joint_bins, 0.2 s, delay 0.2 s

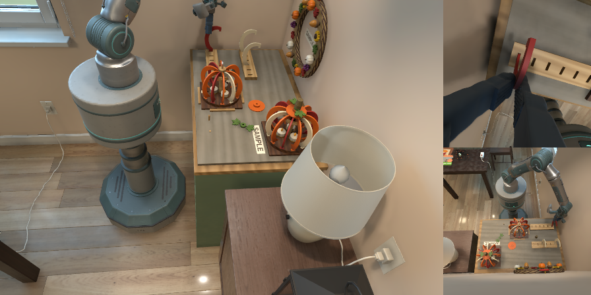R joints -47 39 97 2 45 -135, 413 425 976, -4 0 -100, 1 -100 0, 5. Torso joints 254. Base. Camera 321 -987 1755, 10 63 -77, 99 -8 6

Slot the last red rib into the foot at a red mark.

141 113 136 126 134 186 0 128 128 128 128
